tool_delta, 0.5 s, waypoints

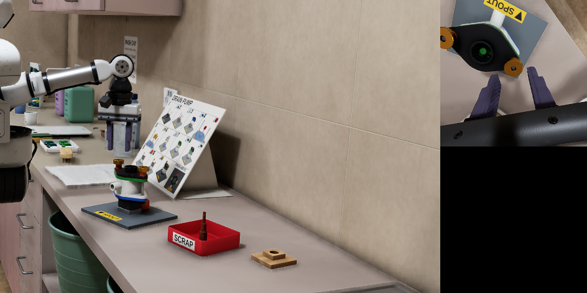R -262 334 1770, 1 100 0, -100 1 10, 38. Base. Camera 1434, 1 18 98, 100 -6 0

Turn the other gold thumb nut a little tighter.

R576524434500500500538
